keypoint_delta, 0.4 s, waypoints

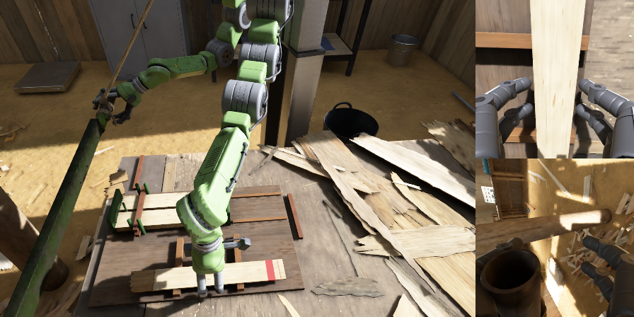R -492 620 901, -82 50 -30, 47 87 17, 73, tips 18 -46 147, 18 42 146, -18 42 146, -18 -45 146. L -65 678 310, 0 100 0, 9 0 -100, 57, tips 18 37 147, 18 -37 147, -18 -37 146, -18 37 146. Base. Camera 1438, 0 69 72, 100 0 0

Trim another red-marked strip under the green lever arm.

R500505500502504502498497500t500501500i500500500m500500500r500502500 L500500500500500510501500491t500495500i500505500m500505500r500495500 B500500500
